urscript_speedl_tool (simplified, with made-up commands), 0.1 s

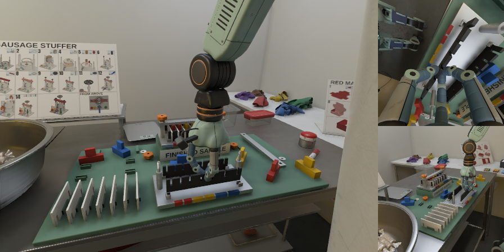R 49 283 416, 0 100 1, -27 -1 96, 3, tips 0 -12 147, 7 5 145, -5 5 146. Base. Camera 1225, 1 35 94, 100 -2 0

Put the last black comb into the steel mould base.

speedl(in_tool([-0.005, 0.010, 0.013, 0.20, 0.01, 0.01]), a=5)
rq_move(254)
set_thumb([0.000, 0.000, 0.000])
set_index([0.000, 0.000, 0.000])
set_middle([0.000, 0.000, 0.000])
set_base([0.000, 0.000, 0.00])
